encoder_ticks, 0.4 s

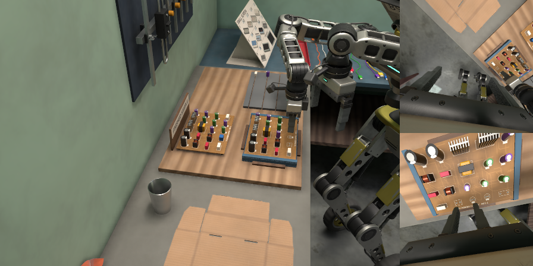R joints 101 23 -101 98 -81 82 -76, 431 -54 105, 0 1 -100, -52 -85 -1, 32. L joints 134 27 -119 71 -52 98 -144, 490 191 326, 0 0 -100, 0 -100 0, 110. Torso joints 343. Base. Camera 1054 882 905, -23 -76 -60, -95 32 -3
3199,2315,902,3159,1130,2982,1183,32,3577,2360,694,2850,1455,3168,408,110,343,0,0,2048

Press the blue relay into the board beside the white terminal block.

3220,2549,890,3392,1106,2993,1184,32,3578,2360,694,2851,1455,3167,408,110,343,0,0,2048
